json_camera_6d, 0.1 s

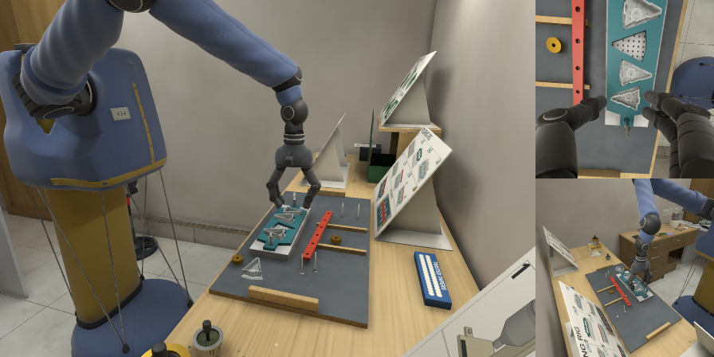R 77 68 910, 1 96 29, -95 -8 30, 58, tips 0 -41 177, 15 40 178, -15 40 178. Base. Camera 428, -2 -95 -31
{"arm": {"position": [0.077, 0.068, 0.910], "rotation": [-0.310, 0.277, -0.909, -0.951, -0.079, 0.300], "gripper": 0.058, "thumb": [0.000, -0.041, 0.177], "index": [0.015, 0.040, 0.178], "middle": [-0.015, 0.040, 0.178]}, "base": [0.000, 0.000, 0.000]}

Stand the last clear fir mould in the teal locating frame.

{"arm": {"position": [0.071, 0.039, 0.887], "rotation": [-0.224, 0.284, -0.932, -0.974, -0.053, 0.218], "gripper": 0.060, "thumb": [0.000, -0.041, 0.177], "index": [0.015, 0.040, 0.178], "middle": [-0.015, 0.040, 0.178]}, "base": [0.000, 0.000, 0.000]}
